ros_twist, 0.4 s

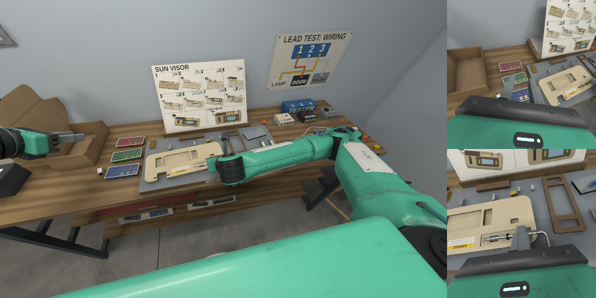R 523 -73 64, 74 6 -67, 8 -100 0, 0. L 559 364 239, 73 -34 -59, -43 -91 -1, 30. Base. Head -12 48. Camera 132 -15 560, 65 -14 -74, -20 -98 0

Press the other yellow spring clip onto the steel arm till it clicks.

right_twist: {linear: {x: 0.035, y: 0.004, z: 0.020}, angular: {x: -0.07, y: 0.10, z: 0.36}}
right_gripper: {position: 0.000}
left_twist: {linear: {x: -0.002, y: 0.001, z: 0.001}, angular: {x: 0.00, y: 0.00, z: 0.00}}
left_gripper: {position: 0.030}
cmd_vel: {linear: {x: 0.000, y: 0.000}, angular: {z: 0.000}}
head: {pan: 0.00, tilt: 0.00}
